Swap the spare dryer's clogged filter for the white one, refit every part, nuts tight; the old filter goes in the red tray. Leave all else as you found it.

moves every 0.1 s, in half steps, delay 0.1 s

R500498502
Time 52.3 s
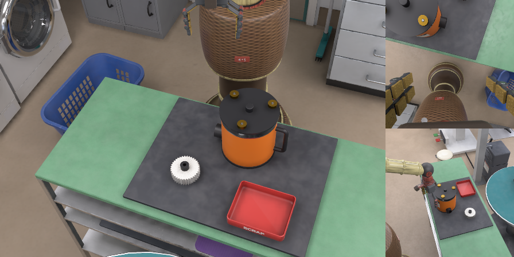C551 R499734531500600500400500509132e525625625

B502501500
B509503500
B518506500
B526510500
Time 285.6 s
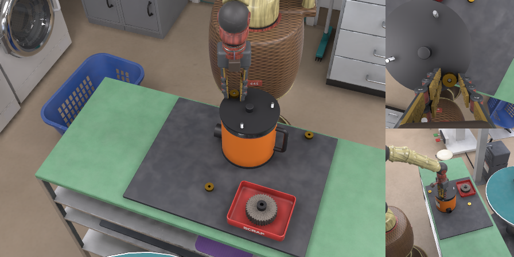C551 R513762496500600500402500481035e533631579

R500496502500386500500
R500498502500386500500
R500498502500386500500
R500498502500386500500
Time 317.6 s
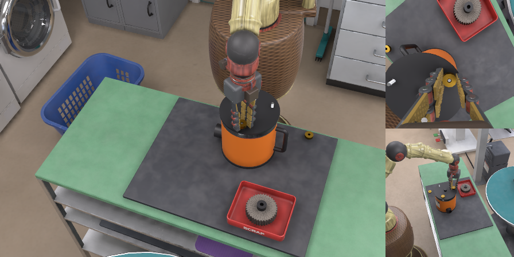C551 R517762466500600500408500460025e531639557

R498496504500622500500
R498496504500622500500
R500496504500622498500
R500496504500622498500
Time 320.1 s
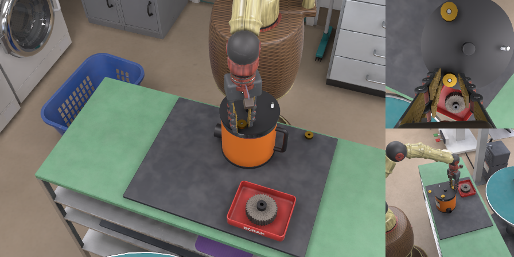C551 R517762467500600500593500537035e531639557

R498496504500386498500
R498498502500386498500
R498498502498386500500
R498496502498386500500
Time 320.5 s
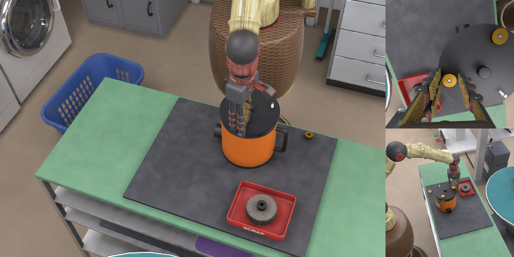C551 R517762467500600500535500594035e531639557

R500496504500386500500
R498496502500388500500
R498498502500388500500
R498498502500386500500
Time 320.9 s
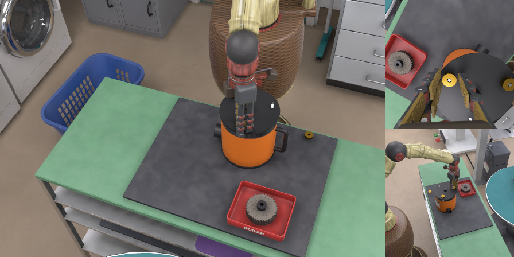C551 R517762467500600500455500589035e531639557

R500498502500386500500
R500496502498386500500
R498496502498386500500
R498496502500386500500
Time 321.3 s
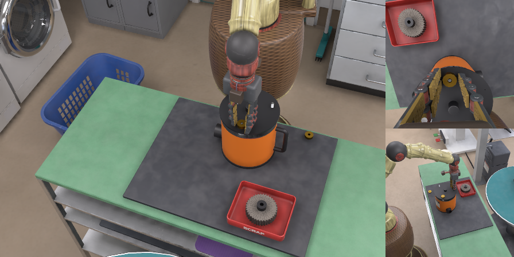C551 R517762466500600500403500526035e531639557

R498496502500386500500
R500498502498386500500
R500498502498386500500
R500496504500386502500
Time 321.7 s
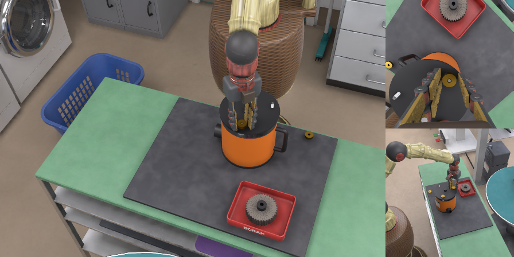C551 R517762466500600500422500437035e531639557

R498496502500386502500
R500496502500386500500
R500498502500388500500
R500498502498388500500
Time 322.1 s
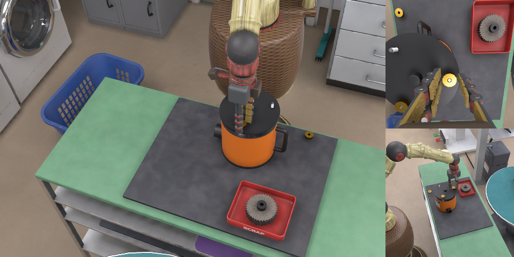C551 R517762466500600500484500401035e531639557

R500498504498386500500
R498496504500386500500
R498496504500386500481
R500496502500386500500
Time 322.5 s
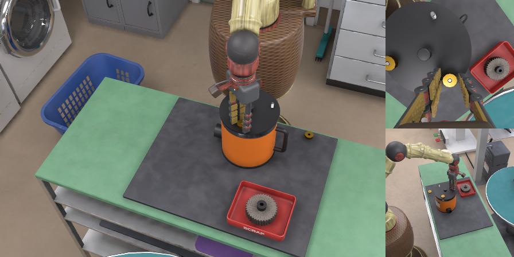C551 R517762467500600500562500422035e531639557

R500496502500394500500
R500496502500432500500
hold
hold
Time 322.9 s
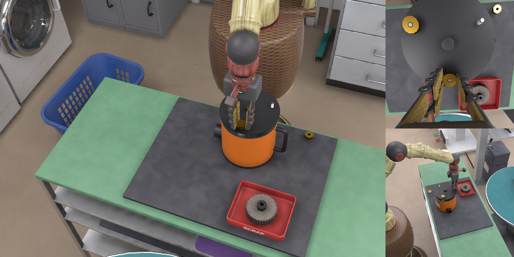C551 R517762467500600500593500462026e531639557

hold
hold
hold
R500496502500550500500
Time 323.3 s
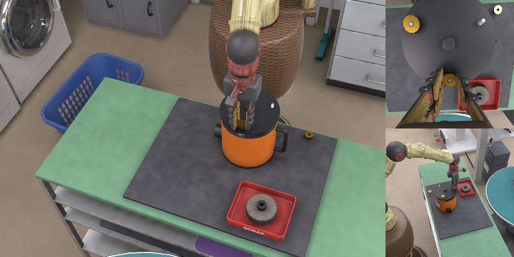C551 R517762467500600500593500462025e531639557

R500496502500598500500
R500496502500618500500
R500496502500620500500
R498496502500622500500
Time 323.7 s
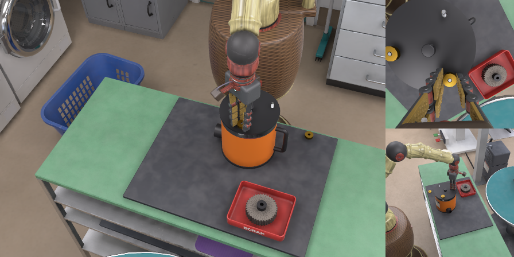C551 R517762467500600500539500408025e531639557

R498496502500622500500
R498496502500622500500
R498496502500622500500
R498496502500620500500
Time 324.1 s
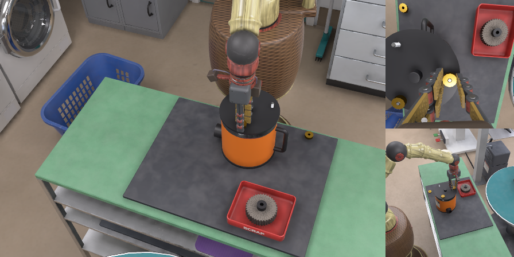C551 R517762467500600500452500412025e531639557

R498496502500620500500
R498496502500622500500
R498496502500622500500
R498496502500622500500
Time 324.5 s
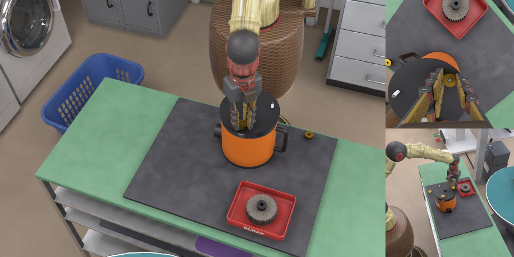C551 R517762466500600500402500482025e531639557

R498496502500620500500
R498496504500620498500
R498496504500622498500
R498496504500622498500
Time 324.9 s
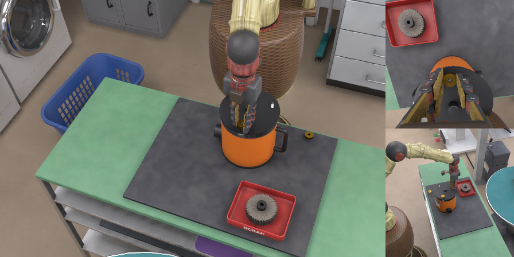C551 R517762466500600500424500565025e531639557

R498496504500622498500
R498496504500622498500
R498496504500622500500
R498496504500620500500
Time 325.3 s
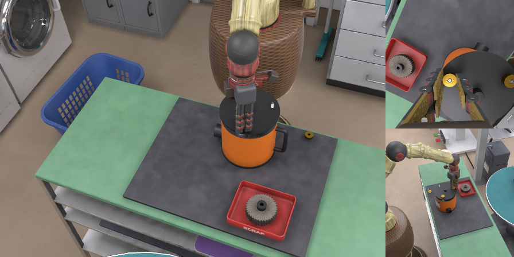C551 R517762467500600500503500600025e531639557

R498496504500620500500
R500496504500622500500
R500496504500622500500
R500496504500620500500
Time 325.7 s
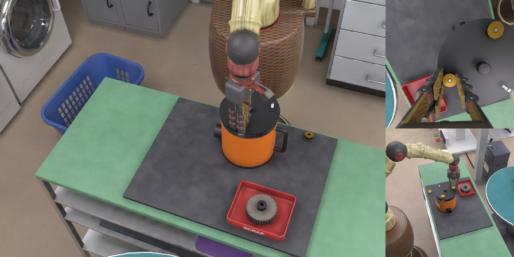C551 R517762467500600500579500561025e531639557

R500496504500614500510
R500496502500580498500
R500496502500542500500
hold
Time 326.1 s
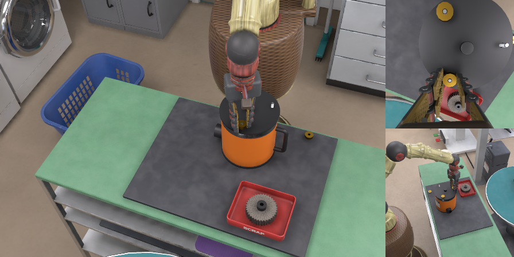C551 R517762467500600500600500506025e531639557

hold
hold
hold
hold
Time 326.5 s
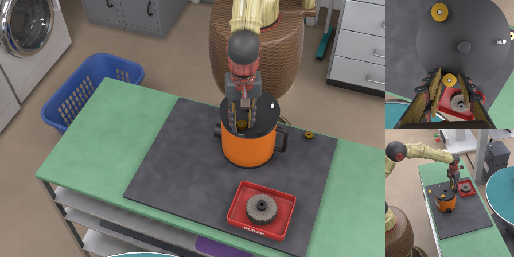C551 R517762466500600500600500505035e531639557

hold
R498496504500456498500
R498496504500410500500
R498496504498388500500
R500498502498388500500
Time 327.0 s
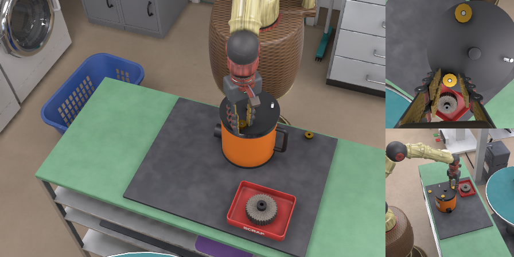C551 R517762467500600500584500554035e531639557

R498498502500388500500
R498498502500388500500
R498496502500388500500
R498496504500388500500
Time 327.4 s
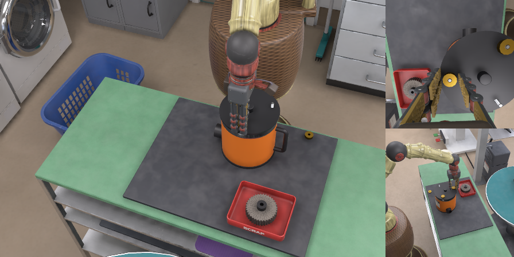C551 R517762466500600500517500598035e531639557

R498496504500386500500
R498496502500386500465
R500496502500388500500
R500498502500396500500
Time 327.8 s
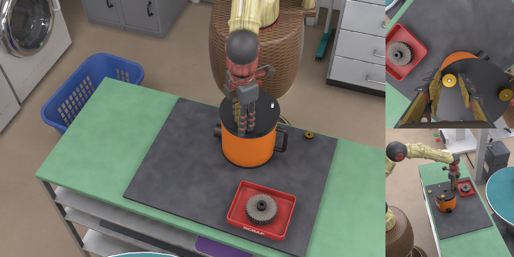C551 R517762467500600500439500579035e531639557

R498498502498434500500
R498496502498474500500
R498496504500496500500
hold
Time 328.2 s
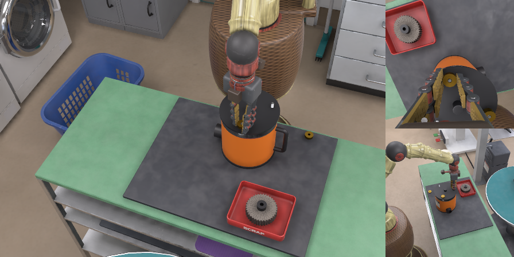C551 R517762466500600500418500558026e531639557

hold
hold
R498496504500538500500
R498496504500576500500
